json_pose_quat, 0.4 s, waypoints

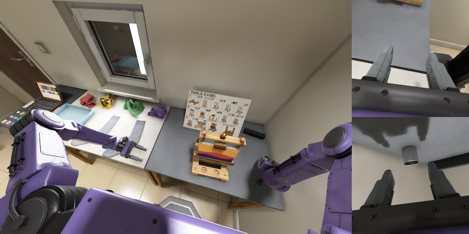R 486 -464 76, 67 -37 -64, 49 87 0, 60. L 360 286 77, 2 -89 -45, -100 -2 0, 58. Base. Camera 125 18 788, 63 15 -77, 23 -97 0
{"right": {"position": [0.486, -0.464, 0.076], "rotation": [0.409, 0.228, 0.877, -0.106], "gripper": 0.060}, "left": {"position": [0.360, 0.286, 0.077], "rotation": [0.366, 0.607, -0.597, 0.376], "gripper": 0.058}, "base": [0.000, 0.000, 0.000]}

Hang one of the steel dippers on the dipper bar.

{"right": {"position": [0.530, -0.487, 0.034]}, "left": {"rotation": [0.366, 0.606, -0.597, 0.377]}}
